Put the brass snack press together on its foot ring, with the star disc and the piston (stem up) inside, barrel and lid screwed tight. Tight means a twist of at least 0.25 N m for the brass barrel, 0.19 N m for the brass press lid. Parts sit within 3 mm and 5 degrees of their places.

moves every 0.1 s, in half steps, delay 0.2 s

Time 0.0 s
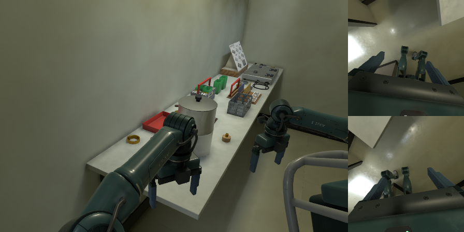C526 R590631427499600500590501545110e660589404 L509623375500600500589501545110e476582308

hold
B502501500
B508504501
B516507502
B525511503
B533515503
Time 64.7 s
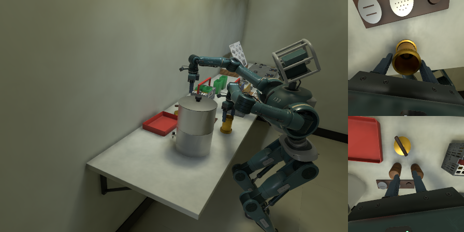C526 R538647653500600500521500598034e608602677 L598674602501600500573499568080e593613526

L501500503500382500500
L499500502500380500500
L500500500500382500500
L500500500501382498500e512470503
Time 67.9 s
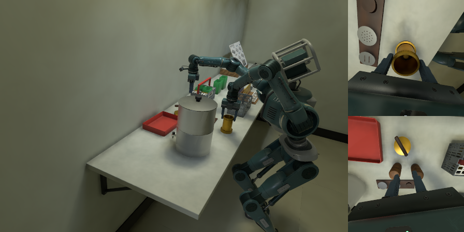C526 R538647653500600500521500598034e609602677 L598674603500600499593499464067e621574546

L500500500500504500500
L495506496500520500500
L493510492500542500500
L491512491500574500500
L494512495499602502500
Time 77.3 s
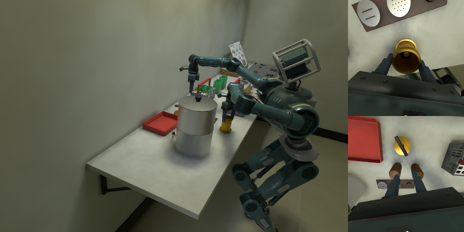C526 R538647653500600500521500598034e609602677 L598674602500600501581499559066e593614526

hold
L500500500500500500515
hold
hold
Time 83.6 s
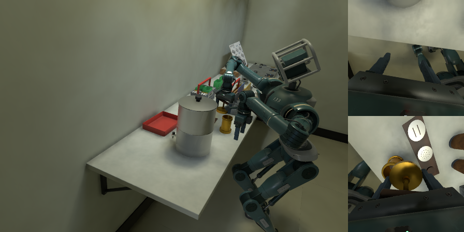C526 R592661607500600501418499557079e611599678 L596660530501600500556500583081e627618462

R510500492
hold
R500498500501500498500
hold
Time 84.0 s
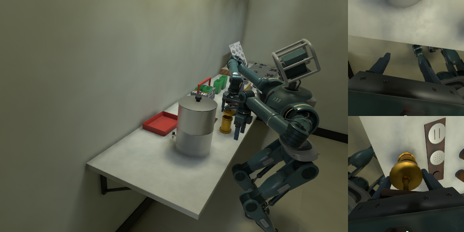C526 R597661603499600500411499546079e610598676 L596660530501600500556500583081e627618462

R500498500500500500500
R497500501
R492508498505500498500
R487520494511500494500
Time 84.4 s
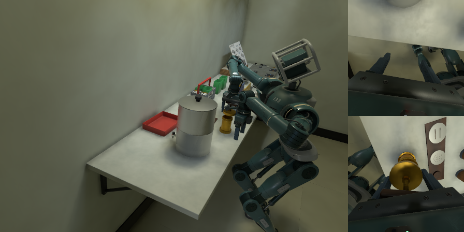C526 R597661603500600500411500546079e610598676 L596660530501600500556500583081e627618462

R490522493515500491500
R495518496517500492500
R500514500514500493500
R500510500511500494500
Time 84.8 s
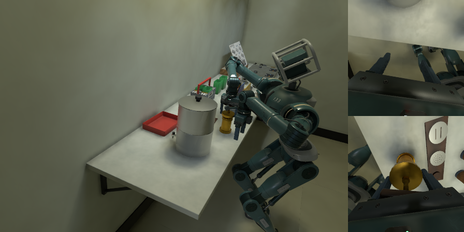C526 R595665602505600509411500546079e606599669 L596660530501600500556500583081e627618462

R501506503
R503504503
R504502506
R502502505
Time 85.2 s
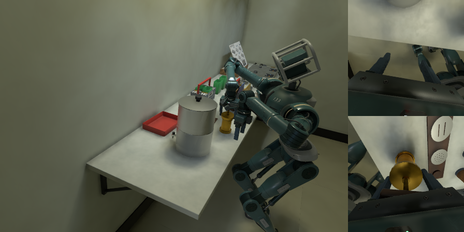C526 R595667602508598515411500546079e604600666 L596660530501600500556500583081e627618462

R502502505
R504504506497500501500
R503506503491500505500
R500506500483500508500
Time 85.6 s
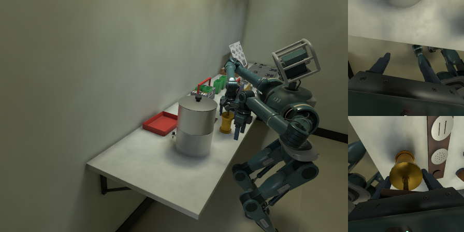C526 R596668603507599515411500546079e605600668 L596660530501600500556500583081e627618462

R499504497482500509500
R499506497483500508500e513504530
R501506498489500506500
R500506500
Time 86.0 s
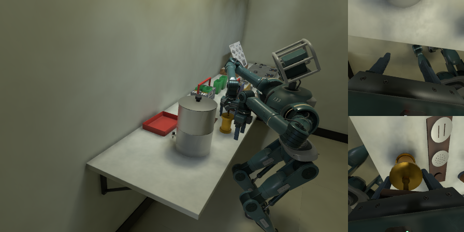C526 R596669603502600505411500546079e606602673 L596660530501600500556500583081e627618462

hold
hold
hold
R499506497500538500500
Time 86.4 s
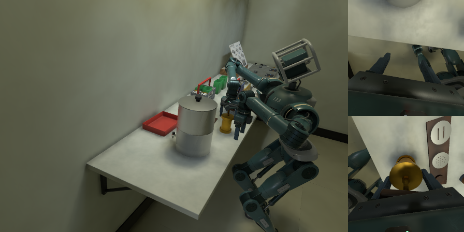C526 R596669603500600500411500546079e608602676 L596660530501600500556500583081e627618462

R499508497500580500500e504484491
R499508497500606500500e508476488
R499508497500616500500e509474486
R501508498500622500500e509474486
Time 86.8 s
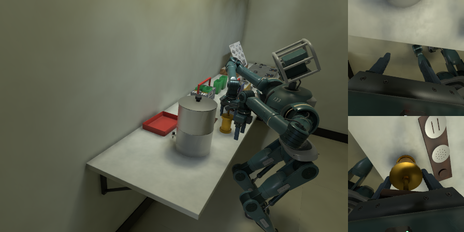C526 R596669603500600500427500568079e608600675 L596660530501600500556500583081e627618462

R501508498502622501500e509474486
R501510498502622501500e510472483
R501510498500622500500e513470482
R501510498500622500500e514468480
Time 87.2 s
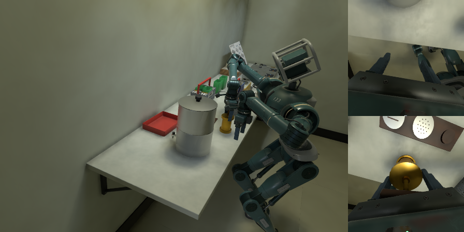C526 R596669603500600500515500599079e611593673 L596660530501600500556500583081e627618462

R501510498502624501500e515466478
R501510498502624501500e516466474
R500510500500622500500e517466473
R500510500501622498500e519464469
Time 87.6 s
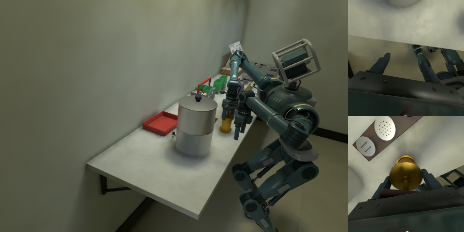C526 R596669603500600500586500550079e615586669 L596660530501600500556500583081e627618462

R501510498503622499500e520462465
R503510499503624499500e522464462
R503510499501624498500e524462458
R503510499501622498500e523464455
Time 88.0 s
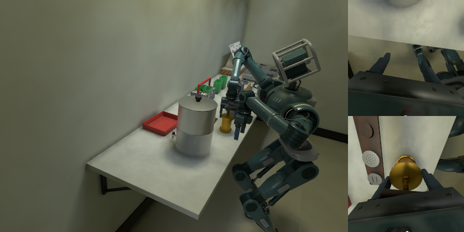C526 R595669603500600499594500465079e620578663 L596660530501600500556500583081e627618462

R502510501501622498500e511482472
R503512499501624498500e500498487
R503512499501624498500e497502492
R503512499501622498500e494504493
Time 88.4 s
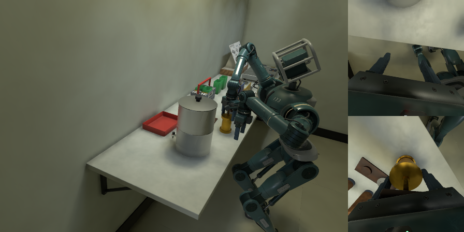C526 R595669603499600499532500405079e624573658 L596660530501600500556500583081e627618462

R503512499501622498500e494504495
R503512499500622500500e494504495
R503512499500624500500e494504495
R503512499500624500500e494504493
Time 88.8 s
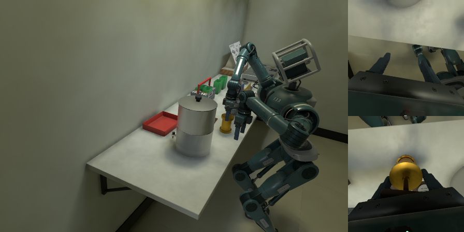C526 R595670603499600500456499410079e624573658 L596660530501600500556500583081e627618462

R503512499500614500500e503492479
R501512498500574500500e506490477
hold
hold
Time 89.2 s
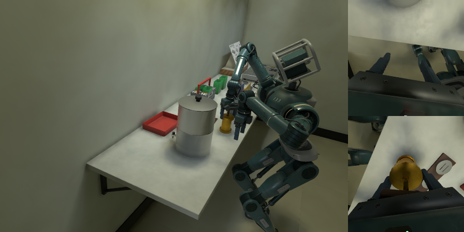C526 R595670603499600500403499475079e625572657 L596660530501600500556500583081e627618462

hold
R501508498501498498513
R501502498501490498500
R500498500500452500500
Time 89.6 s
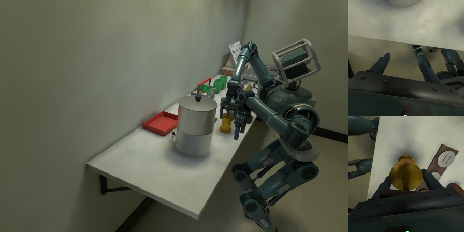C526 R595670603499600500401499487080e625572656 L596660530501600500556500583081e627618462

R500496500499410502500
R500500500500390500500
R498500499500386500500
R498500499500386500500
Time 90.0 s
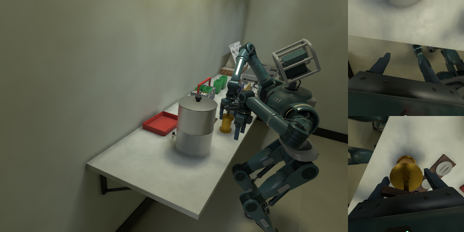C526 R596670603500600500416500446092e621576662 L596660530501600500556500583081e627618462

R499500502500386500500
R500500500498386499500
R500500500498386499500e482532520
R500500500500388500500
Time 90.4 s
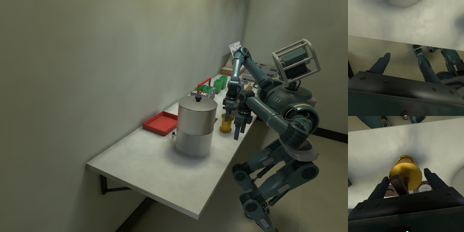C526 R596670603500600500474500403092e617583667 L596660530501600500556500583081e627618462

R498498499500386500500
R498500499500386500500
R500500500500386500500e485530513
R502500501500386500500
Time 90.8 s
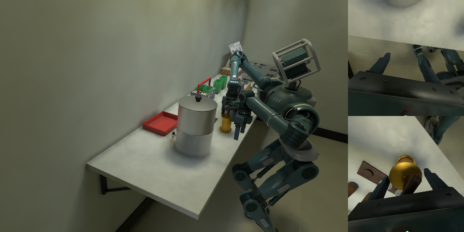C526 R595669603500600500554500416092e613590671 L596660530501600500556500583081e627618462

R500500500500386500500
R500500500501386498500e490526508
R498500499500386500500
R500500500500386500500
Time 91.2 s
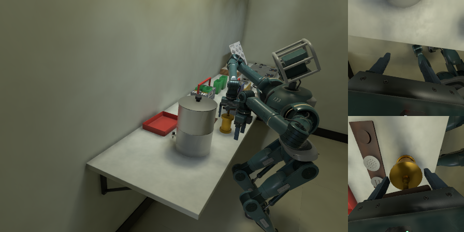C526 R595669603500600500600500494092e609598674 L596660530501600500556500583081e627618462

R500500500500386500500e490524507
R500500500501386498500
R500500500501386498500
R500500500500386500500e493520506
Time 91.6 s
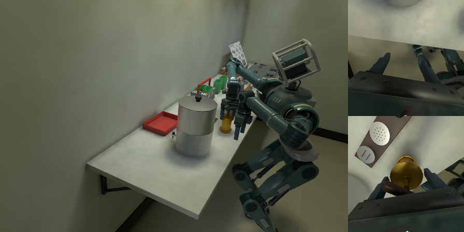C526 R595669603500600500578500562092e608602676 L596660530501600500556500583081e627618462

R500500500500386500500
R500498500500386500500
R497500501500386500500e494520504
R497500501500386500500
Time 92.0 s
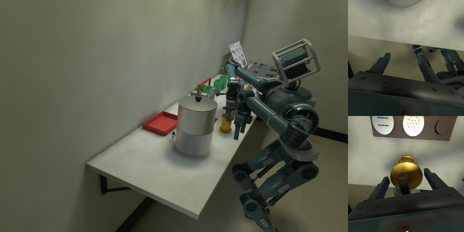C526 R595669603500600500496500600092e605608677 L596660530501600500556500583081e627618462

R500500500500392500500
R500500500501432498500
R501500498500474500500
hold
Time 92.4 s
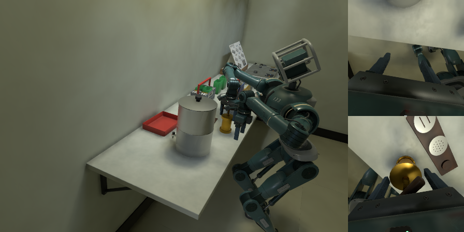C526 R595669603500600500427500568092e604612677 L596660530501600500556500583081e627618462

hold
R500500500500500500474
hold
hold
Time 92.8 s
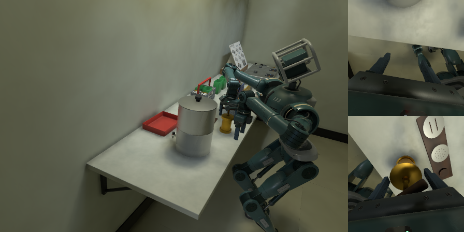C526 R595669603500600500423500564092e604612677 L596660530501600500556500583081e627618462

hold
hold
R499500502
R499502502500504500500
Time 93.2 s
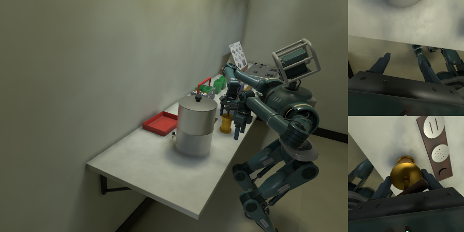C526 R595669603500600500423500564079e604612677 L596660530501600500556500583081e627618462

R501506503500520500500e503494499
R502510501500542500500
R504512502500576500500 L500500500
R504512502501604498500e505482498
R504512502501616498500
